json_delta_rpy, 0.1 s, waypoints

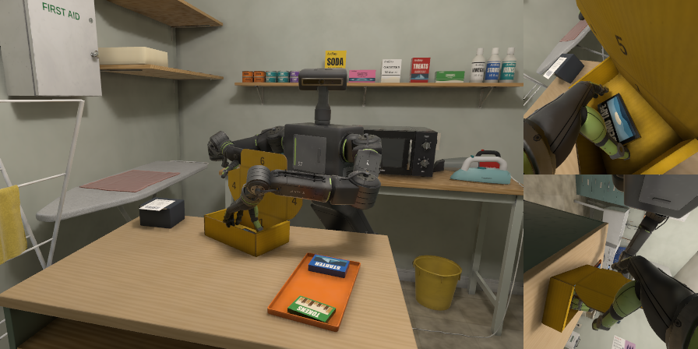R 381 -84 163, 64 60 -48, -69 72 -2, 96, tips 15 -17 120, 21 107 124, 4 112 123, -12 112 119, -28 109 99. L 492 78 36, -16 -1 -99, 9 100 -2, 96, tips 15 22 118, 21 -113 121, 4 -115 121, -13 -115 117, -28 -110 98. Base. Camera 1188 861 445, -68 -70 -21, -72 69 1

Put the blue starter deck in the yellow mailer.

{"right": {"position": {"x": -0.2, "y": -0.8, "z": -0.6}, "rotation": {"roll": 0.0, "pitch": 0.6, "yaw": 0.1}, "thumb": {"thumb_x": -0.1, "thumb_y": -0.2, "thumb_z": 0.1}, "index": {"index_x": 0.3, "index_y": 4.6, "index_z": -2.8}, "middle": {"middle_x": 0.0, "middle_y": -0.1, "middle_z": 0.1}, "ring": {"ring_x": -0.1, "ring_y": 0.2, "ring_z": 0.0}, "little": {"little_x": 0.0, "little_y": 0.1, "little_z": 0.2}}, "left": {"position": {"x": -0.5, "y": 0.3, "z": 48.2}, "rotation": {"roll": -0.1, "pitch": -0.2, "yaw": 0.4}, "thumb": {"thumb_x": 2.0, "thumb_y": -1.1, "thumb_z": 0.1}, "index": {"index_x": 0.2, "index_y": -4.4, "index_z": -3.2}, "middle": {"middle_x": 0.1, "middle_y": -0.8, "middle_z": -0.3}, "ring": {"ring_x": 0.1, "ring_y": -0.8, "ring_z": -0.5}, "little": {"little_x": 0.0, "little_y": -2.2, "little_z": -1.4}}, "base": {"forward": 0.7, "left": 0.5, "turn_left": -0.1}}
